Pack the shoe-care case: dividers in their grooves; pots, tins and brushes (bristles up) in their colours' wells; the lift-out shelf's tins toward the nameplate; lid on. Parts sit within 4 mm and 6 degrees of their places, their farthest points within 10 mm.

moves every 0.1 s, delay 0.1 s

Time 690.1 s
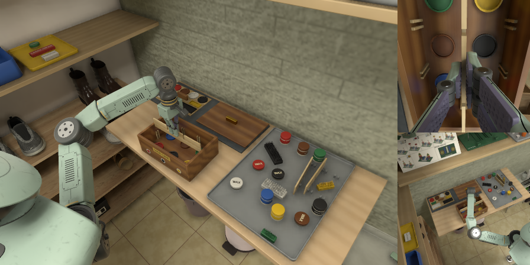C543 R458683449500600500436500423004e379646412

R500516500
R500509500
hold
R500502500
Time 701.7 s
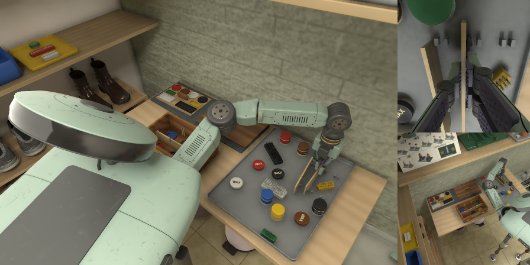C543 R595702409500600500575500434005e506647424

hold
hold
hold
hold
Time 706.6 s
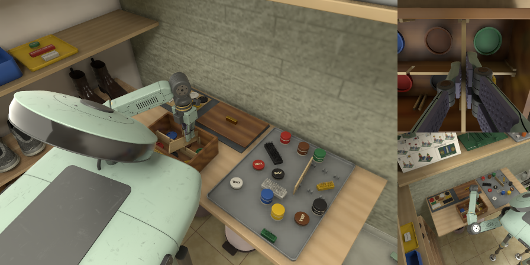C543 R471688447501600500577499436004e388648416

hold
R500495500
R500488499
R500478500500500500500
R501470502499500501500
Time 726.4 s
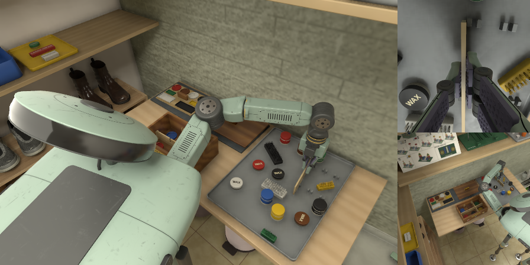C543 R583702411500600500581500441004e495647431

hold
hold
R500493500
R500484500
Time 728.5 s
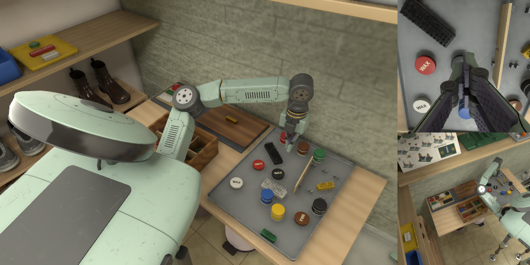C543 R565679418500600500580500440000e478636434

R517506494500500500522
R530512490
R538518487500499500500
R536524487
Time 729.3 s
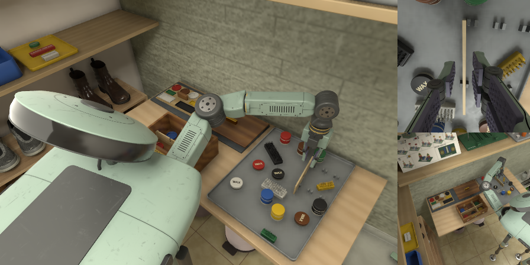C543 R584692412499600500581500441022e496643429

hold
hold
hold
R499504500
R499510500
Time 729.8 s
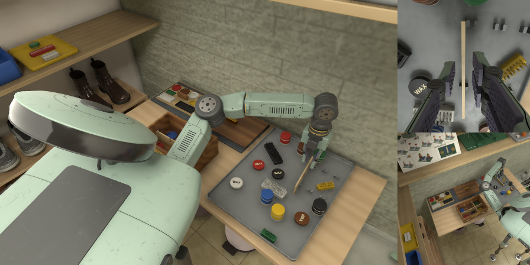C543 R584693412500600500581500441022e496643429

R499515500
R500517500
R500516499
R500512499
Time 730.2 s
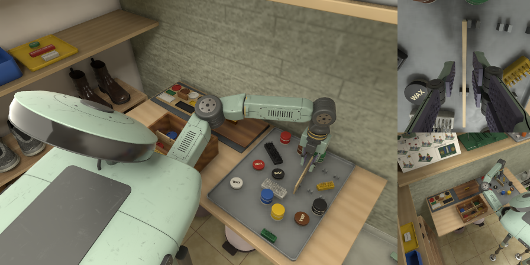C543 R584699412500600500581500441022e495646431

hold
hold
R500500500501500500478
hold
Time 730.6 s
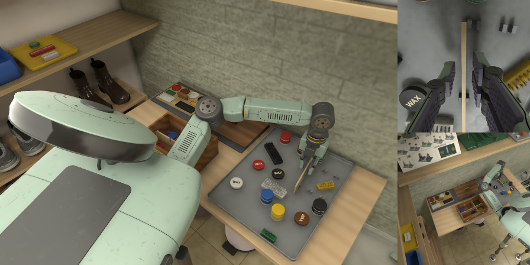C543 R584702411500600500581500441022e495647431

hold
hold
hold
hold
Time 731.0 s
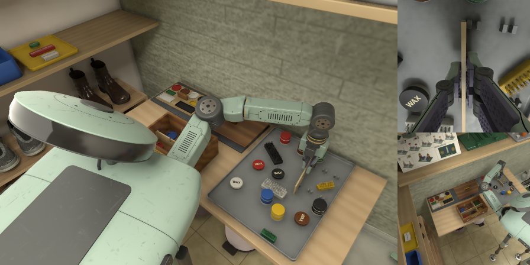C543 R584702411500600501581500441005e496647431

hold
hold
hold
hold
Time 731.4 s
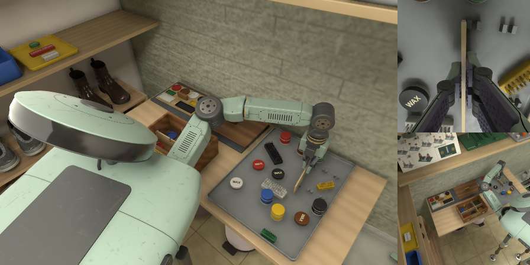C543 R584702411500600501581500441004e495647431

R500493500
R500483500
R500470500
R497461501
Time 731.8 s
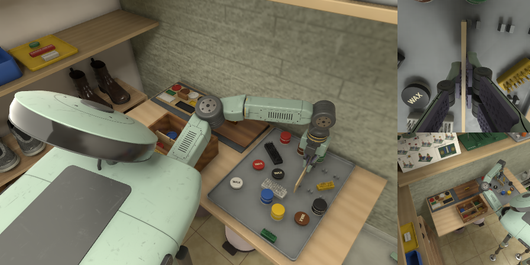C543 R584699411500600500581500441004e496645430

R485460506
R470465512
R458477517
R453485519
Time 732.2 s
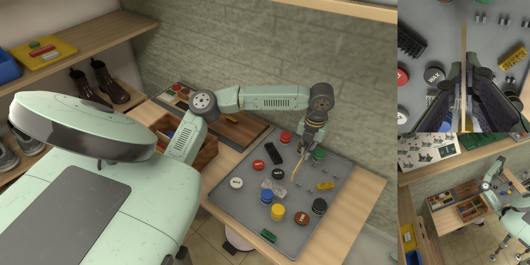C543 R577683414501600501581500441004e489638430

R450489520499501501500
R450491519
R449493520e452501511
R449494520e452503509
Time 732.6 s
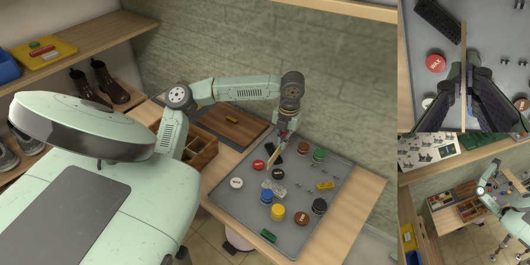C543 R557677422501600500580500440004e469634436

R449494520500501501500
R450493519
R450494520
R449494521499501501500
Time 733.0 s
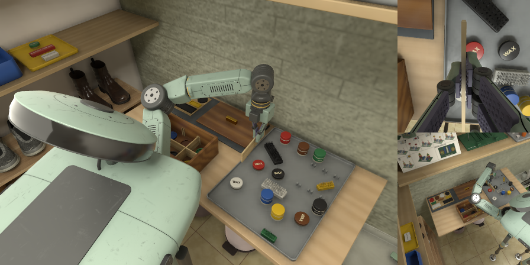C543 R535675430501600501580500439004e448635438

R450495520
R449496520
R450497519500501501500
R448497520e459515492
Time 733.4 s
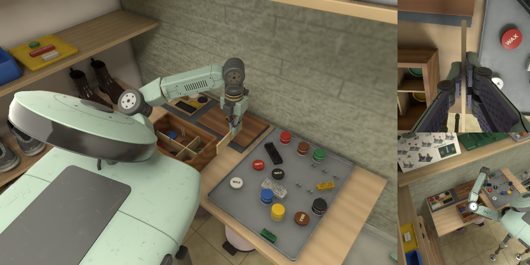C543 R514672438500600500579500439004e428638436

R450496520e459506485
R451497520e459498478
R450496520500501501500e462501478
R449496520e464500476
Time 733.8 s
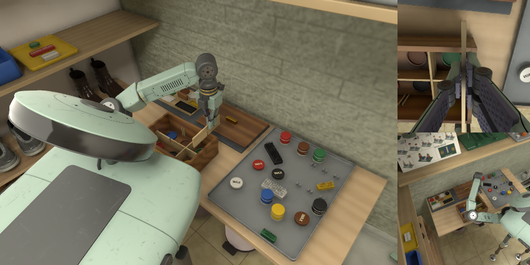C543 R492671447500600500579500438004e409641430

R449496520500501500500e466497473
R451496519e470499474
R451497520e474495472
R452500520e477497475
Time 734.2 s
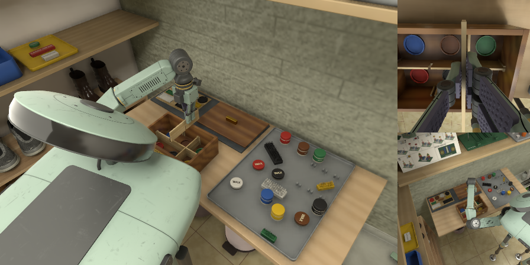C543 R471669455501600500578500437004e395641419

R462510514500501501500
R477520509
R490520505
R497514502
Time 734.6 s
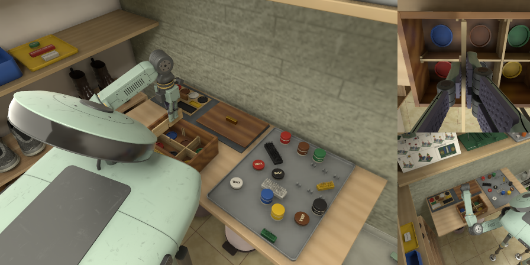C543 R455673461500600500577500436004e386644412

hold
hold
hold
R500501500
R500502500
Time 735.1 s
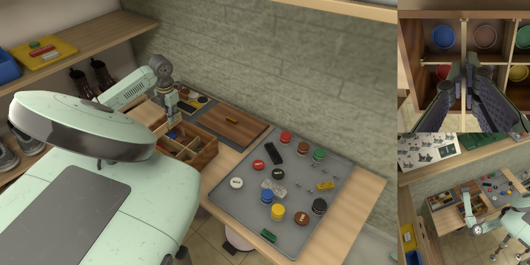C543 R454677462500600500577500436004e385646412

R500504500e499498497
R500505500e499494495
R500506499e498494494
R500506499e498493494
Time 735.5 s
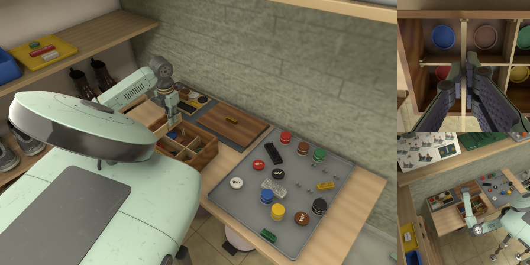C543 R454678462500600500577500436004e385645411

R500505500e499495496
hold
hold
hold
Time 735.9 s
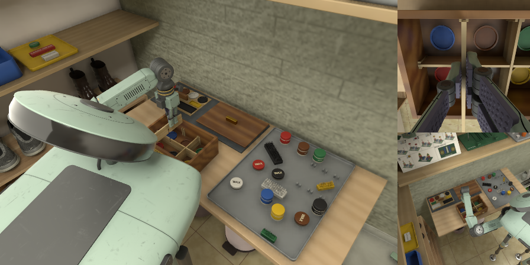C543 R454680462500600500577500436004e385643409

R500506500500500499500
R500511499501500498500
R499517500
R499519500
R500517500
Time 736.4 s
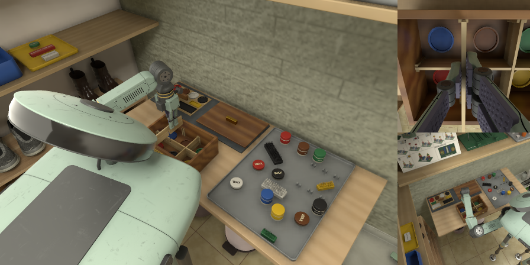C543 R454683462501600501577500436004e383645409

R500512500
hold
R500503500
hold
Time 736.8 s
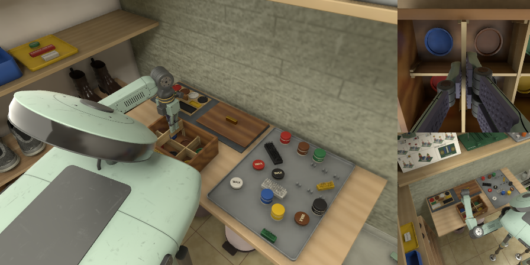C543 R454688462501600501577500436004e382647409

hold
R500503500
R500506500500499500500
R500507500
R500507500
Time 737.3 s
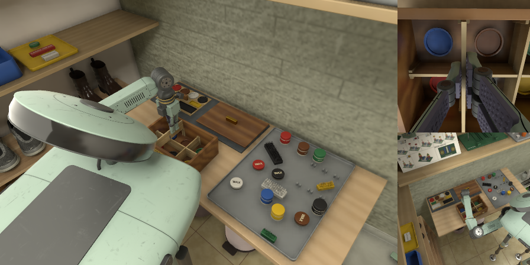C543 R454689462501600501577500437004e382647409

R500506500
hold
hold
R499500500
R499499500500501499500
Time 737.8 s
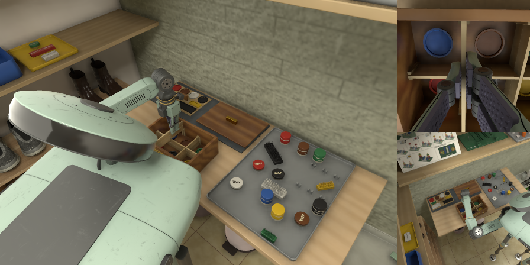C543 R454690462501600501577500437004e382648409

R500499500
R500500500
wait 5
R500501500501501500500
R500502500
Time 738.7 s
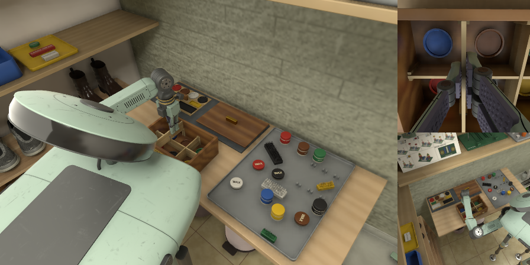C543 R454690462502600501577499436004e382648409

R499503500502501499500
R499504500502501498500
R499504499502500498500
hold
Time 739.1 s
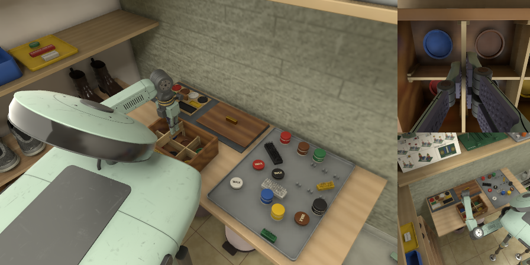C543 R454691462503600503577499436004e381649408

hold
hold
R499507500
R499514500
